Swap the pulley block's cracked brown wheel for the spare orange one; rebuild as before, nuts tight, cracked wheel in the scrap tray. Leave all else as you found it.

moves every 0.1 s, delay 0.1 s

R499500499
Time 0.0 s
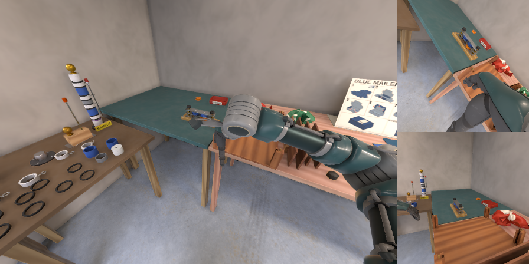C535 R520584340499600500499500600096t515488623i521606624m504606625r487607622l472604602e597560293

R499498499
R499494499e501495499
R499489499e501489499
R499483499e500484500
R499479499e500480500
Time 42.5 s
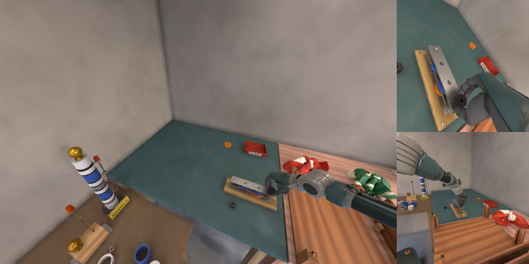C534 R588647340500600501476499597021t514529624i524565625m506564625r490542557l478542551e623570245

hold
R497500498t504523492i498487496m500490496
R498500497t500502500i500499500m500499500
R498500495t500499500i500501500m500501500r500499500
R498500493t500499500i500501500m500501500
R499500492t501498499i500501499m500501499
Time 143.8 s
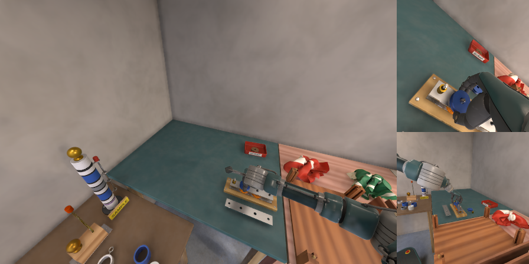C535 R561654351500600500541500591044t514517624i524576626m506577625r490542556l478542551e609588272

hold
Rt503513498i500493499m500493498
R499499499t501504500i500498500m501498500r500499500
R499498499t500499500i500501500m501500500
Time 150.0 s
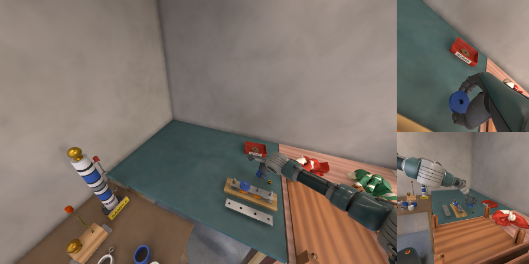C535 R590652368500600500541500591044t515515624i524574625m506574625r490540560l479540554e611585271

R485470475
R479483464l500501498
R476493459i499491499r499501498
R476501460
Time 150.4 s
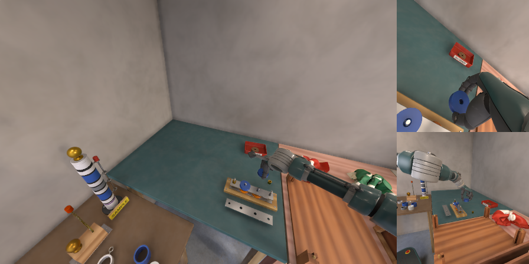C535 R583641357500600501541500591044t515515624i524574625m506574625r491541557l479540552e616578265

R479504465
R486510476r500501499l500501499
R492514487
R496511495
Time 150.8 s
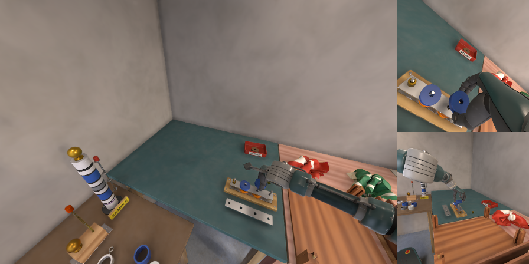C534 R576644345500600500541500591044t515515624i524574626m506574625r490542556l478541551e618578260

hold
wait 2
R499500499
R499502499
R498503499
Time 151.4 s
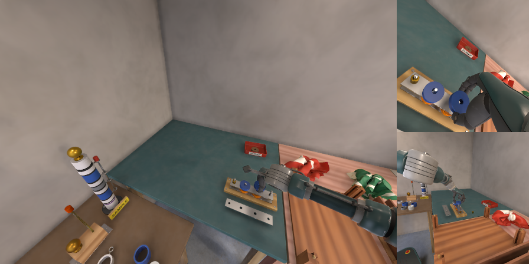C534 R576646345500600500541500591044t515515624i524574626m506574625r490543556l478542550e618579260

R498504499
R499504499
R499504499
R499503499
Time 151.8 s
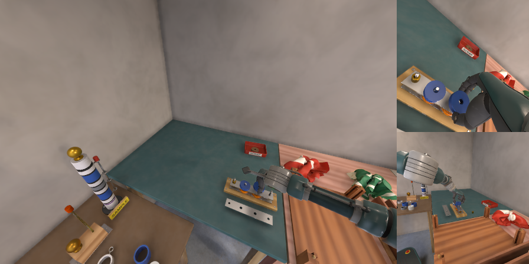C534 R575648345500600500541500591044t515515624i524574626m506574625r490543556l478542550e618580260

hold
hold
R499500499
Rt502519497
R499503499
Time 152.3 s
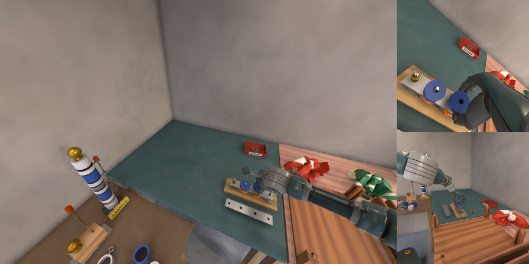C534 R575649345500600500541500591044t515515624i524574626m506574625r490543556l478542550e618580260

R499509499
R498513499
R498511499
R498506499
